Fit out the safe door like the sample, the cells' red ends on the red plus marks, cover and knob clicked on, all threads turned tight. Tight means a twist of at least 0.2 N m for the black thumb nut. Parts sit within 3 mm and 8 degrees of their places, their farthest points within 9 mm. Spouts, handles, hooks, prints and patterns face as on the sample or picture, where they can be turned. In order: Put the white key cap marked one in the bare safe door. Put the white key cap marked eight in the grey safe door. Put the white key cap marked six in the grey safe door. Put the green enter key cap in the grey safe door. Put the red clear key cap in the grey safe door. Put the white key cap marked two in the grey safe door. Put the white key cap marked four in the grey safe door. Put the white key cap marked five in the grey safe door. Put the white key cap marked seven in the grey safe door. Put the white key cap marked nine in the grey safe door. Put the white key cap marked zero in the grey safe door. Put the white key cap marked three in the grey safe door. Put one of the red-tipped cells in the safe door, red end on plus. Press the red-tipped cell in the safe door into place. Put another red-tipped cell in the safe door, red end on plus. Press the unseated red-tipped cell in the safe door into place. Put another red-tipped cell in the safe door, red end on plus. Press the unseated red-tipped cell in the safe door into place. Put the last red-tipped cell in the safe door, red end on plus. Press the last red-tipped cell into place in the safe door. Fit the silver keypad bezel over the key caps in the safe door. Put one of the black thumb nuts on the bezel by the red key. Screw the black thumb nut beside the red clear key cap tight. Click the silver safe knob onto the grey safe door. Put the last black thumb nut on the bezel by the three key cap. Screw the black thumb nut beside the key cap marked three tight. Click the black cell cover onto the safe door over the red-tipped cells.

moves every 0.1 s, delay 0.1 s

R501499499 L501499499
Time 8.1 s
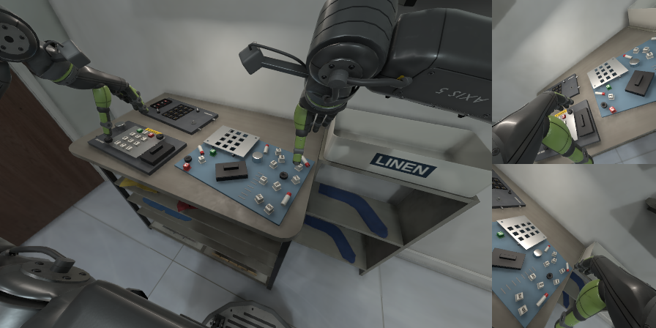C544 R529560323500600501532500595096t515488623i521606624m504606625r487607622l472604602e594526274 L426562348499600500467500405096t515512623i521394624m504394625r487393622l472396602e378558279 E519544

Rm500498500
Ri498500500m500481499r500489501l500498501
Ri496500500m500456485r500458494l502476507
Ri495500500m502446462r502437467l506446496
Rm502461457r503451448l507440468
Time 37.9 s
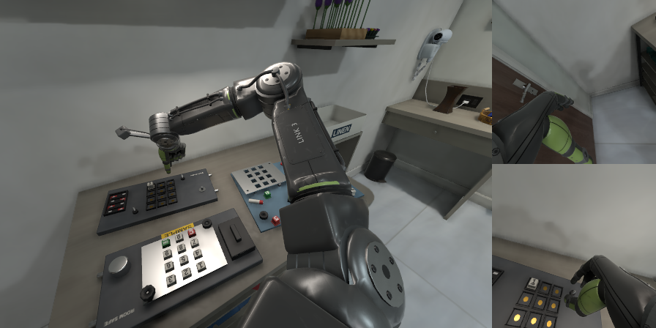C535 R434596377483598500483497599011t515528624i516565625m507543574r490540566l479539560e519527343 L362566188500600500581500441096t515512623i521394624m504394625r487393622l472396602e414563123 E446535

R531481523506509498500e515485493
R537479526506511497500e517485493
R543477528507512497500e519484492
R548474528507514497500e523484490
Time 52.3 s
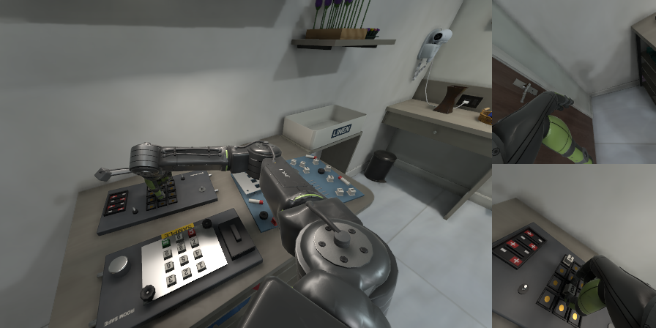C535 R427612359499600500461500592011t514529624i515564626m507544564r490543556l479541552e513573349 L362566188500600500581500441096t515512623i521394624m504394625r487393622l472396602e414563123 E446535

R501495500i500501500r500499506l500500502
R501490500m499500505r500499505l500500502
R501484500m500500502r500498503
R506482501500499500500m500500502r500500502l500500502
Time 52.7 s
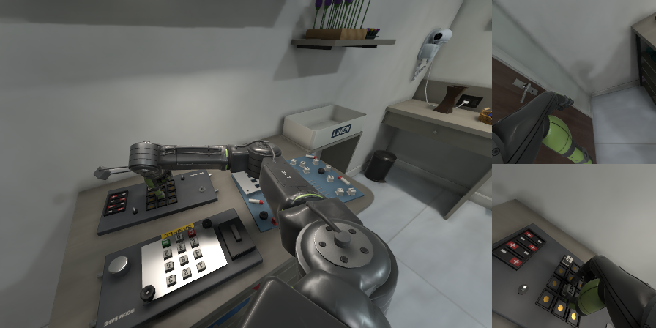C535 R427610359499600500460500592011t514529624i515566626m506543572r490541564l478540556e513572349 L362566188500600500581500441096t515512623i521394624m504394625r487393622l472396602e414563123 E446535

R514484501500498500500m500501502r500500501
R528489501500495500500l501500502
R543494502500491500500
R558498503500488500500
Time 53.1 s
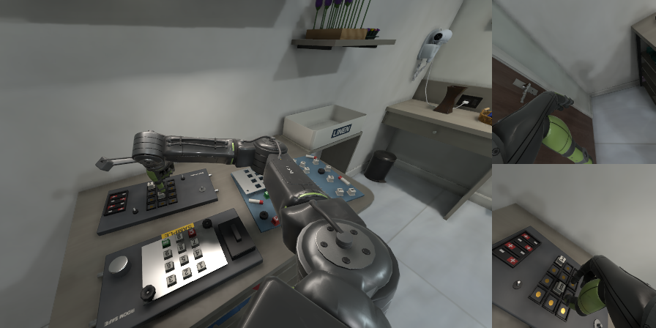C535 R433604359499600500457499590011t514528624i515566626m506543574r490540566l478539558e519570351 L362566188500600500581500441096t515512623i521394624m504394625r487393622l472396602e414563123 E446535

R569499504499485500500
R575499503499484500500
R576499503499484500500
R576499503500484500500
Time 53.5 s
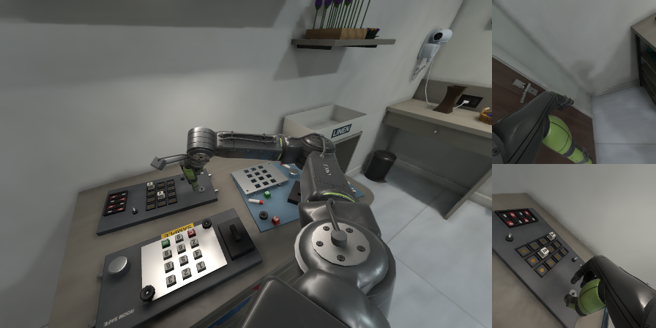C535 R460604361499600500439499579012t514528624i515566626m506544574r490540566l479539559e552567348 L362566188500600500581500441096t515512623i521394624m504394625r487393622l472396602e414563123 E446535

R575498504500484500500e580471450
R576498504499484499500e569474442
R576499504499484500500e557480438
R576499504500484500500e544484439
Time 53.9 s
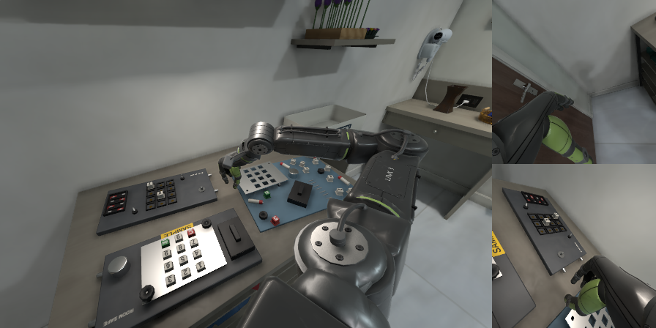C535 R492603362499600500422499563012t514528624i515566626m506544574r490540566l479539559e585555328 L362565188500600500581500441096t515512623i521394624m504394625r487393622l472396602e413562123 E446535

R575499504500484500500e534495444
R575499504500484499500e526506451
R574500504499484499500e518515462
R574500504499483499500
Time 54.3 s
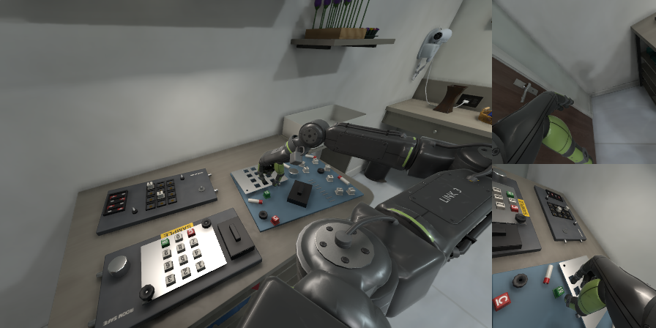C535 R524603363499600500410499543012t514528624i515566626m506544574r490540566l479539559e601552303 L362565188500600500581500441096t515512623i521394624m504394625r487393622l472396602e413562123 E446535

R574500504500483500500
R574499504500483499500
R575500503499483499500
R573499503499483499500
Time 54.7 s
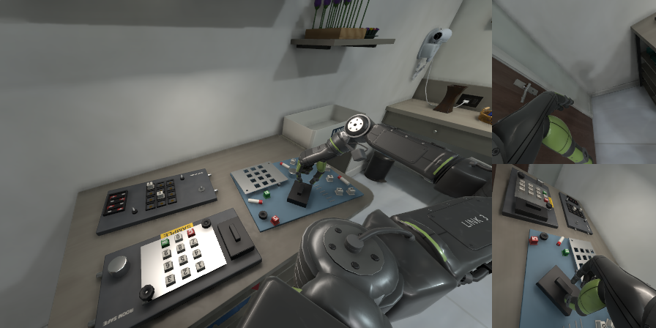C535 R556603365498600501402498521012t514528624i515566626m506544574r490540566l479539559e605559293 L362565188500600500581500441096t515512623i521394624m504394625r487393622l472396602e413562123 E446535

R570499504499484498500
R561501504499486498500
R548504503499488498500
R532509502500491498500
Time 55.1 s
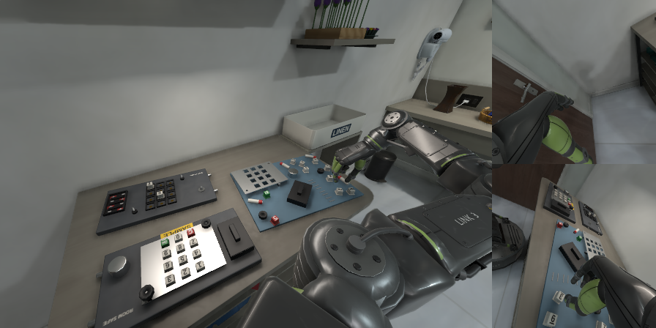C535 R586604366498600500400498499012t514528624i515566626m506544574r490540566l479539559e604560297 L362565188500600500581500441096t515512623i521394624m504394625r487393622l472396602e413562123 E446535

R517514501
R506513501499498499500
R501509501
R499504500
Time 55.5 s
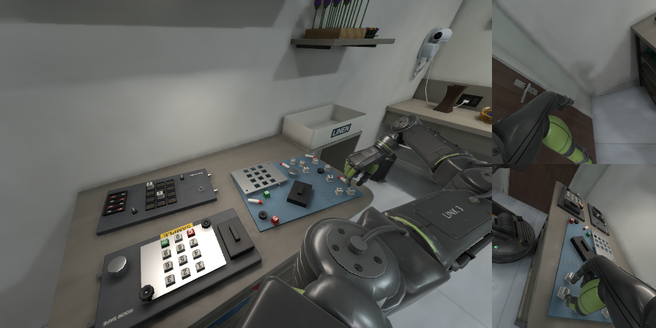C535 R596609366498600500400498491012t514528624i515566626m506544574r490540566l479539559e602562301 L362565188500600500581500441096t515512623i521394624m504394625r487393622l472396602e413562123 E446535

R499501500
R499499500500500499500
hold
hold
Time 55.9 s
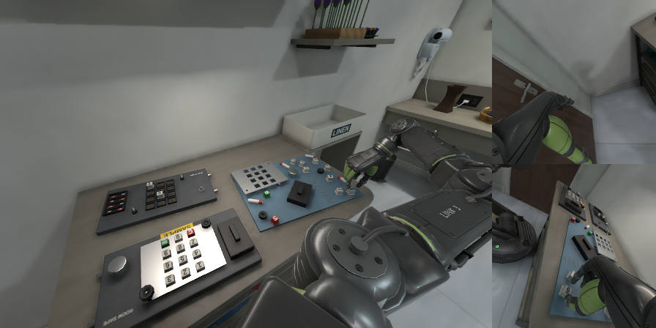C535 R596610366499600500400499491012t514528624i515566626m506544574r490540566l479539559e602562302 L362565188500600500581500441096t515512623i521394624m504394625r487393622l472396602e413562123 E446535

R499503500t501499500i500501500
R498507500500499500500
R498510500t500499500
R499510501
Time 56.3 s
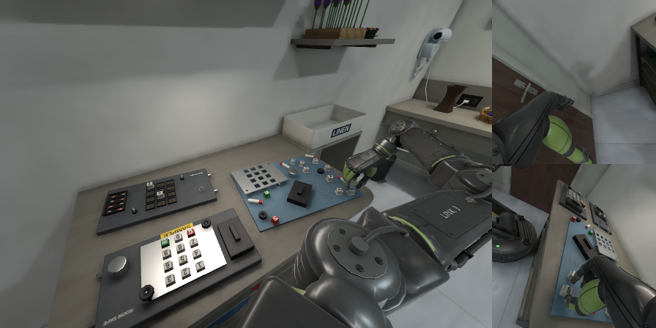C535 R596612366499600500400499490013t515528624i515567626m506544574r490540566l479539559e602563302 L362565188500600500581500441096t515512623i521394624m504394625r487393622l472396602e413562123 E446535

R499506501
hold
hold
hold
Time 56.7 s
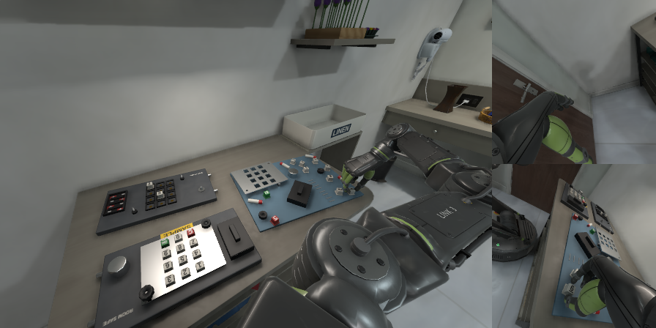C535 R596615366499600500401499490013t515527624i515567626m506544574r490540566l479539559e602564302 L362565188500600500581500441096t515512623i521394624m504394625r487393622l472396602e413562123 E446535

Rt500505500i500494500
hold
Rt500505500i500494500
Rt500505500i501494500
Rt501503499i501495499m500500499
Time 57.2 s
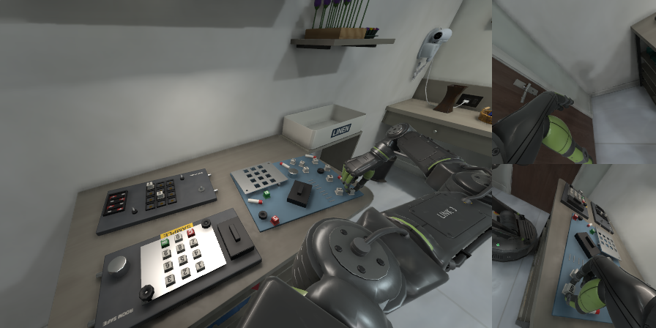C535 R596615366499600500401499490007t515531625i515562626m506544574r490540566l479539559e602564302 L362565188500600500581500441096t515512623i521394624m504394625r487393622l472396602e413562123 E446535

Rt501507498i502491497m500500497r500500498l500500498
Rt501511496i502488495r500500497
Rt501512496m500500497r500500497l501500497
R499497500t501513496i501489496m500500497r500500497
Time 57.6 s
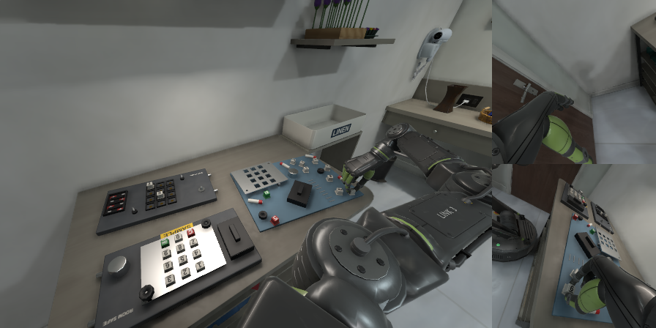C535 R596615366499600500401499490005t515532624i516560625m506544572r490540564l479540557e602564302 L362565188500600500581500441096t515512623i521394624m504394625r487393622l472396602e413562123 E446535

R499494500m500500497r500500497l501501498
R498487500m500500497r500500497l500500498
R495479500500501499500
R486474500500503500500m500500497r500500497l500500498
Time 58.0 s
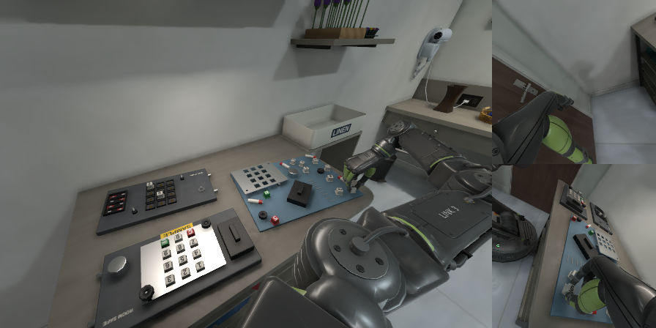C535 R595611366499600500400499490005t515532624i516560625m506544568r490540560l479540554e602563302 L362565188500600500581500441096t515512623i521394624m504394625r487393622l472396602e413562123 E446535

R475473500500506500500
R461479501500509500500m500500497r500501498l500501498
R446487502500512500500
R436494502500514500500m500501497l500501499e504496488
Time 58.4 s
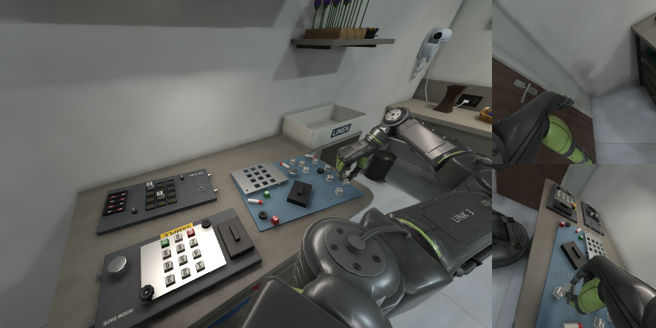C535 R583602367500600500400500500005t515532624i516560625m506544565r491540558l479541552e603560298 L362565188500600500581500441096t515512623i521394624m504394625r487393622l472396602e413562123 E446535

R431498502500515500500r499501499l500501499
R430500502500515501500
R429500502500515501500
R429499502501516501500r500502499
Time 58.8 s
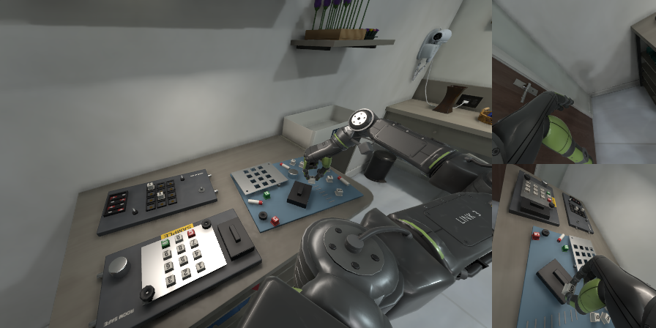C535 R554601367500600499402500522006t515532624i516560625m506545563r490541557l478542551e604558296 L362566188500600500581500441096t515512623i521394624m504394625r487393622l472396602e413564123 E446535

R429500502501516500500
R429500502500516500500
R429500503500516501500
R429500503501516501500e475495542
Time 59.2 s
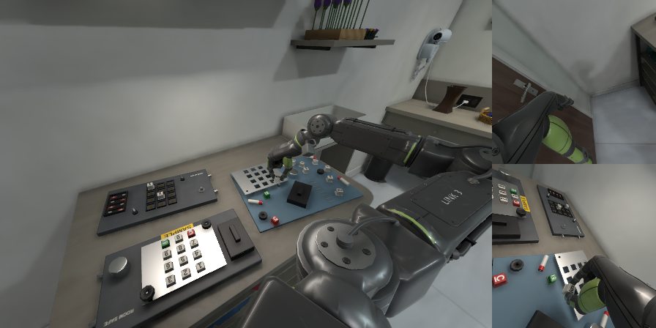C535 R524601368500600499410501544006t515532624i516560625m506545563r490543556l478542551e600552305 L362566188500600500581500441096t515512623i521394624m504394625r487393622l472396602e413564123 E446535

R429501502501515500500
R429500502500515500500
R428500502500516501500
R429500502501517501500
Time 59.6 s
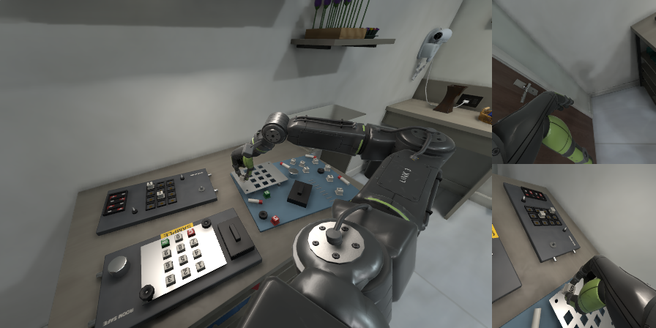C535 R494601369500600499422501563006t515532624i516560625m506545563r490543556l478542551e587552325 L362565188500600500581500441096t515512623i521394624m504394625r487393622l472396602e413562123 E446535

R430500502501517501500
R430500502500516501500
R429500502500516500500e419523531
R431500502501515500500
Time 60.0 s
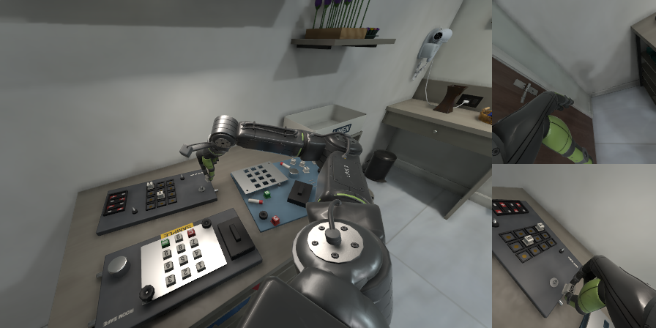C535 R464601369499600499439500580006t515532624i516560625m506545563r490543556l478542551e560565345 L362565188500600499581500441096t515512623i521394624m504394625r487393622l472396602e414562122 E446535

R434499501501515500500
R443503500501513500500
R455508500501510500500
R470514501501507500500
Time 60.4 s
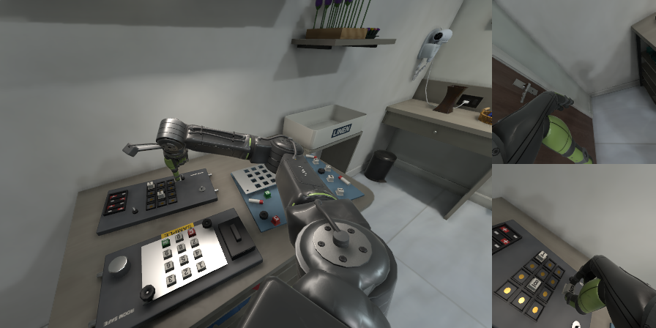C535 R438602370499600500457500590006t515532624i516560625m506545563r490543556l478542551e527571351 L362566188500600499581500441096t515512623i521394624m504394625r487393622l472396602e414562123 E446535

R485518501
R495517500500501501500
R500511500
R501505500
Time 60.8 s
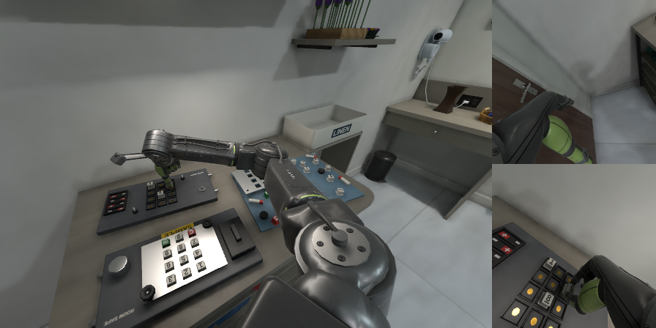C535 R431609370499600500461500592006t515532624i516560625m506545563r490543556l478542551e518574350 L362566188500600500581500441096t515512623i521394624m504394625r487393622l472396602e414562123 E446535

hold
hold
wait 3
R503499500
hold
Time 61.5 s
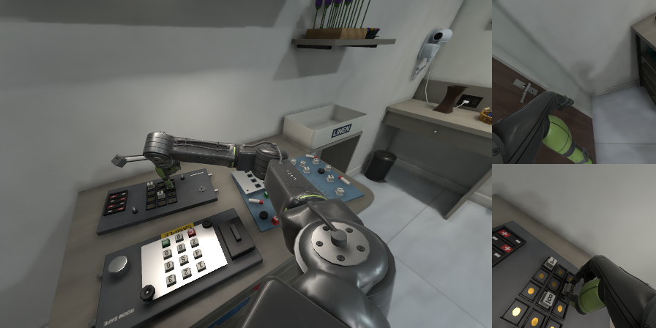C535 R431610370499600500461500592006t515532624i516560625m506545563r490543556l478542551e518575350 L362566188500600500581500441096t515512623i521394624m504394625r487393622l472396602e414562123 E446535

hold
hold
hold
R501501500500501500500
R501504500
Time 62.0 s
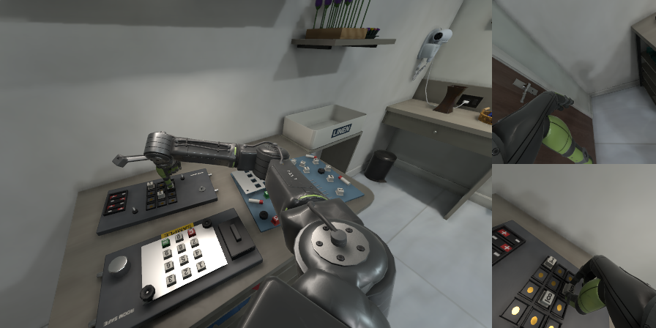C535 R432610370499600500461500592006t515532624i516560625m506545563r490543556l478542551e518575350 L362566188500600500581500441096t515512623i521394624m504394625r487393622l472396602e414562123 E446535

R501505500
R501503500
hold
hold
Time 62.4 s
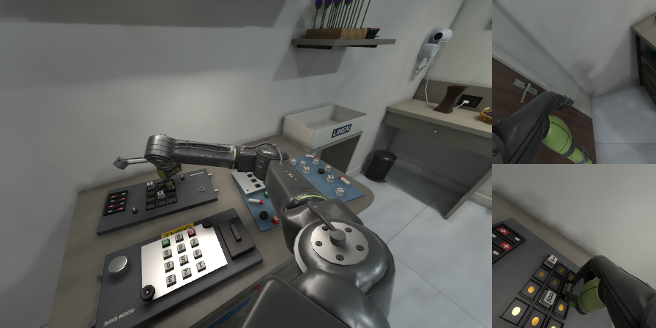C535 R432612370499600500462500593006t515532624i516560625m506545563r490543556l478542551e518576350 L362566188500600500581500441096t515512623i521394624m504394625r487393622l472396602e414562123 E446535

hold
Rt501506499i501494499
Rt500499500i500499500
Rt500498500i500502500
Rt500497500i500503500
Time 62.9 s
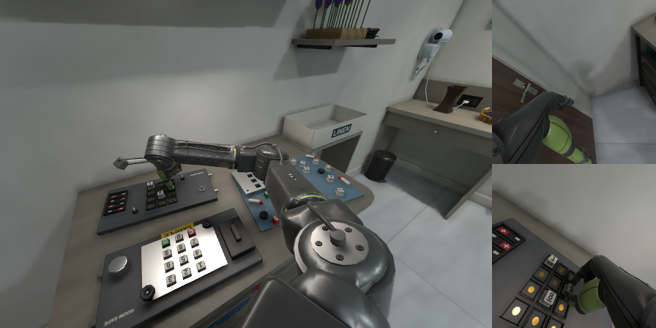C535 R432612370499600500462500593007t515531624i516561626m506545562r490543556l478542551e518576350 L362566188500600500581500441096t515512623i521394624m504394625r487393622l472396602e414562123 E446535

hold
Ri500502500m500500501
Rm500500502r500499502l500499501
Ri499501500m500498507r500498506l501498505
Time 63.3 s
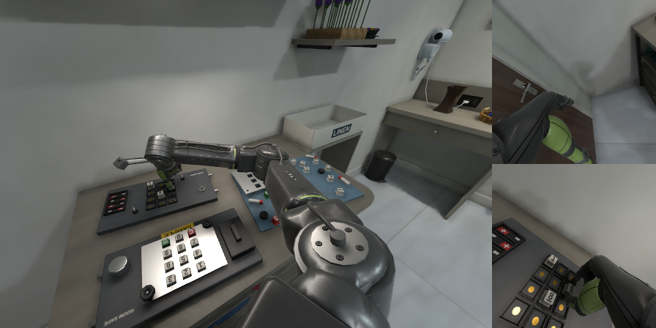C535 R432612370499600500462500593011t515529624i516564626m506545563r490543556l478542551e518576350 L362566188500600500581500441096t515512623i521394624m504394625r487393622l472396602e414562123 E446535

R501498500m500498508r500499504l500499504
R501495500i500501500m500500505r500497504l500499502
R501490500m500501504r500498504l501498503
R501484500m500500502
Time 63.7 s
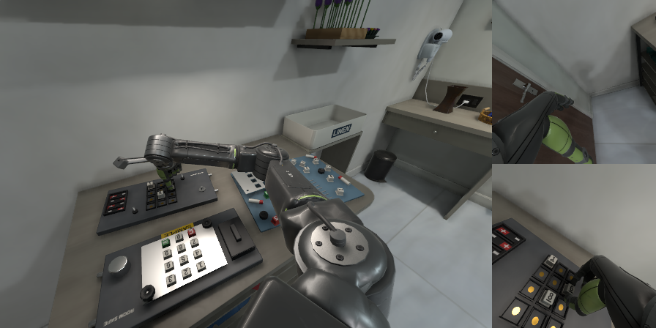C535 R432611370499600500462500593011t515528624i515565626m506543570r490541561l478540555e518575350 L362566188500600500581500441096t515512623i521394624m504394625r487393622l472396602e414562123 E446535

R506482499500497500500m500500503
R514484499501493499500r500501501l500500501
R527488498501486498500r500501501
R542494496501477498500r500501501l500501501e555489503
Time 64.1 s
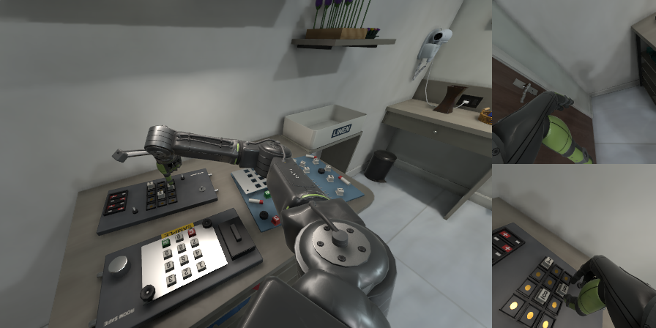C535 R434605370500600501458499591011t515528624i515566626m507544573r490539565l479538558e521573350 L362566188500600500581500441096t515512623i521394624m504394625r487393622l472396602e414562123 E446535

R558498495502469497500
R569499493502464497500r500500501l500501501
R571498492503461497500
R569499492503462498500
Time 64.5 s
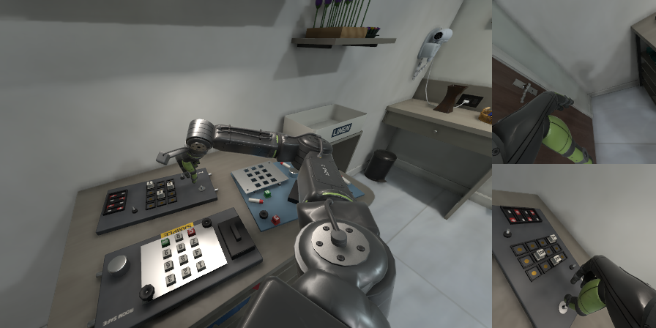C535 R457603368503600505424499565012t515528624i515566626m507544574r490540566l479539559e550567349 L362565188500600500581500441096t515512623i521394624m504394625r487393622l472396602e414561122 E446535

R566499493503464498500
R561499494503467499500
R557499495503469500500
R557499495503469500500
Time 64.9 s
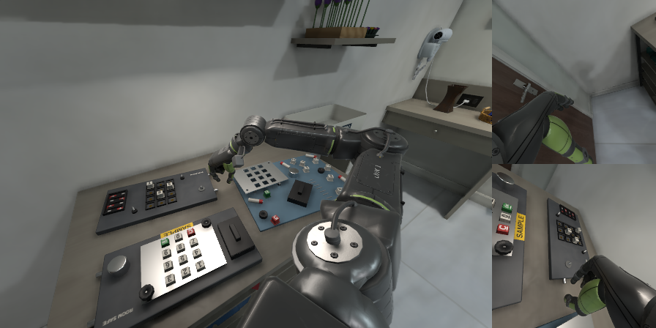C535 R484603365502599512402500518012t515528624i515566626m507544574r490540566l479539559e579556334 L362565188500600500581500441096t515512623i521394624m504394625r487393622l472396602e414561122 E446535

R559500495503468500500e531493466
R558501495503469500500e524501471
R549504496502473501500
R538509497501479501500
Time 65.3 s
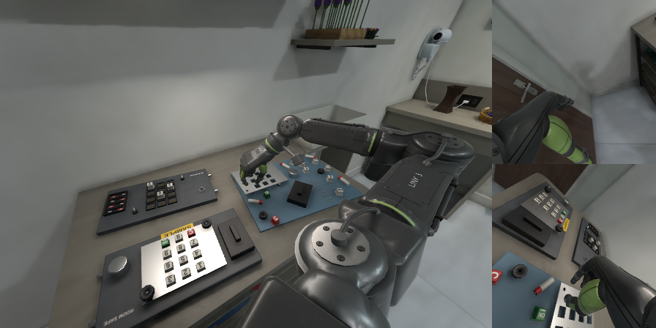C535 R508603363495598518404500473012t515528624i515566626m507544574r490540566l479539559e593553319 L362565188500600500581500441096t515512623i521394624m504394625r487393622l472396602e413563123 E446535

R522513499501487500500
R510515500500493500500
R503512500
R500506500
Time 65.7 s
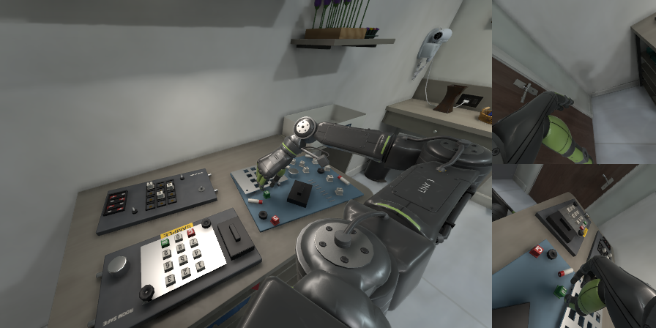C535 R519608362489598518412499452012t515528624i515566626m507544574r490540566l479539559e595554315 L362565188500600500581500441096t515512623i521394624m504394625r487393622l472396602e413562123 E446535

R499502500
L499500500
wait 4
R498500501
hold
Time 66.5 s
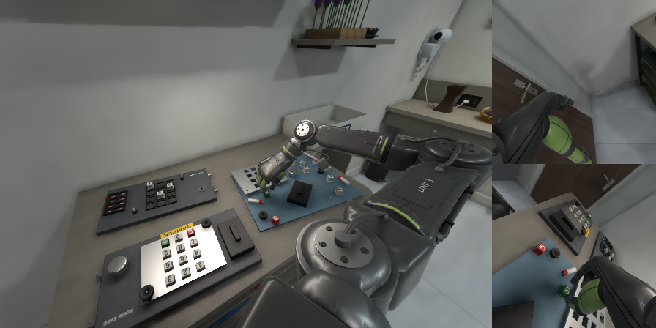C535 R520610361489598517412499452012t515528624i515566626m507544574r490540566l479539559e595554315 L362565188500600500581500441096t515512623i521394624m504394625r487393622l472396602e413562123 E446535

hold
hold
R499504501500503499500t500499500i500501500
R499508501500506499500
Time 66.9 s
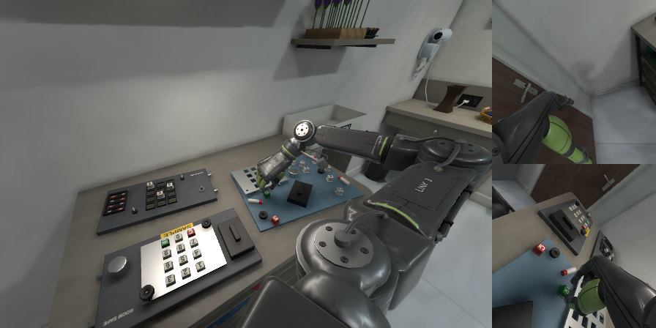C535 R519610362489598517412499452012t515528624i515566626m507544574r490540566l479539559e595554315 L362565188500600500581500441096t515512623i521394624m504394625r487393622l472396602e413562123 E446535

R499510500t500499500
R500509500501502500500
R500506500
R500502500500500500500
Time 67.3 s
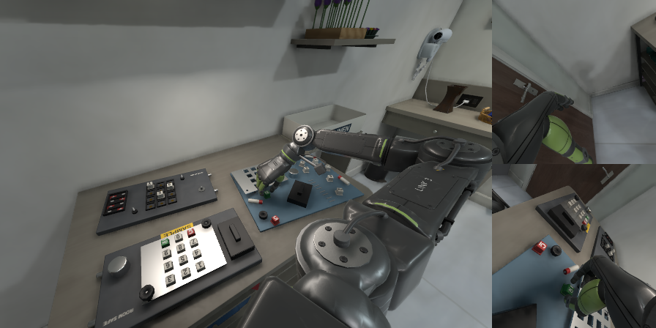C535 R519614362491598518410500457013t515527624i516567626m507544574r490540566l479539559e595553315 L362565188500600500581500441096t515512623i521394624m504394625r487393622l472396602e413562123 E446535

hold
hold
Rt500505500i500494500
hold
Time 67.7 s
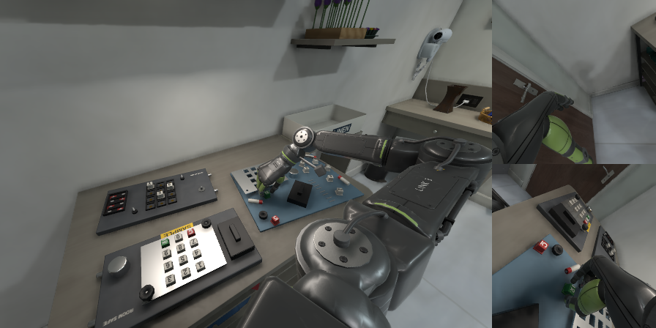C535 R519614362491598518410500457013t515527624i516566626m507544574r490540566l479539559e595553315 L362565188500600500581500441096t515512623i521394624m504394625r487393622l472396602e413562123 E446535

Rt500505500i500493500
Rt500502500i500495500
Rt501504499i501494498r500500499
Rt501509497i502491496m500500497r500500497l500500498
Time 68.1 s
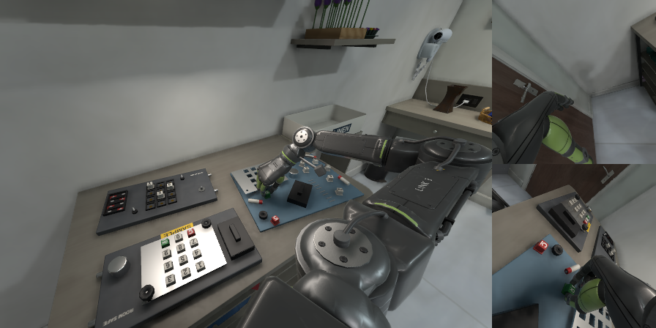C535 R519614362491598518410500457007t515531625i515561627m507544574r490540566l479539559e595553315 L362565188500600500581500441096t515512623i521394624m504394625r487393622l472396602e413562123 E446535

R499499501t501513496i502489496l501500497
R499496501m500500497r500500497
R499492500m500500497r500500497l501501497
R497484500500499500500i501488496m500500497r500500497
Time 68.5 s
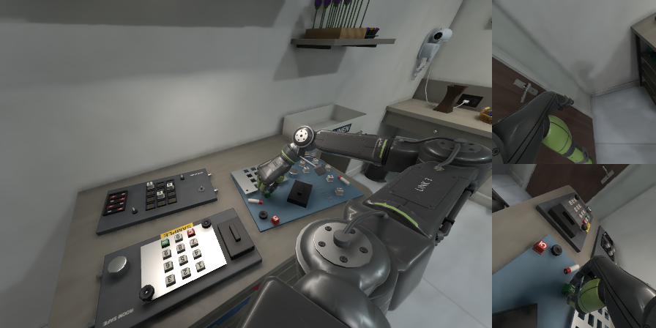C535 R519613362491598518410500457005t515532624i516560626m507544571r490540563l479539557e595553315 L362565188500600500581500441096t515512623i521394624m504394625r487393622l472396602e413562123 E446535

R492477500500496500500m500500497r500500497l500500498
R479475499500489500500m500500497r500500497l500500498
R465476498500482500500
R449484497500473500500m500500497r500501498l500501498
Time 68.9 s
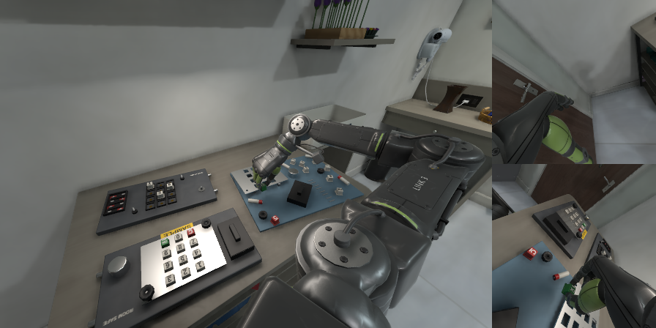C535 R513604361489598518415500447005t515532624i516560625m507544567r491540559l479540553e593554318 L362565188500600500581500441096t515512623i521394624m504394625r487393622l472396602e413562123 E446535

R436492497500466500500
R428498496500462499500m500500497r499501499
R425500495500460499500
R424500494500459500500m500501499r500501499l500501499e407514540
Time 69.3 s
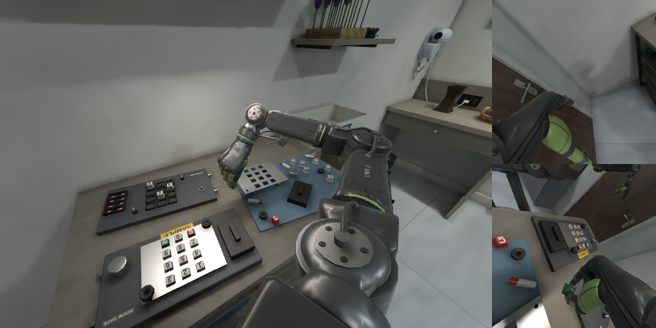C535 R486601359482598510452500412005t515532624i516560625m507544564r490541557l479541552e572560339 L362565188500600499581500441096t515512623i521394624m504394625r487393622l472396602e413562122 E446535

R424500493500459501500
R426499494500461500500
R431501493500463500500r499501499
R444505494501469500500
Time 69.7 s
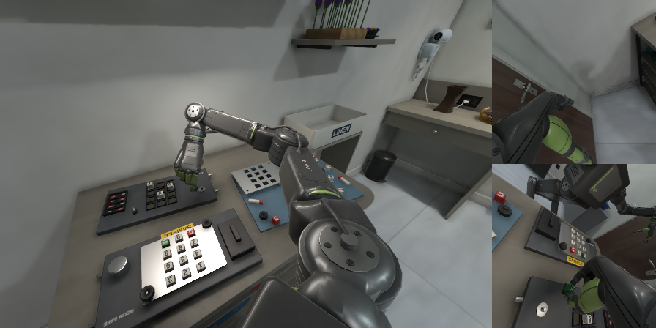C535 R455601357480598497509499400006t515532624i516560625m507545563r490542556l478542551e530565351 L362566188500600499581500441096t515512623i521394624m504394625r487393622l472396602e414563122 E446535

R458510495501477500500
R476515498501487501500
R490518499501494501500
R498515501
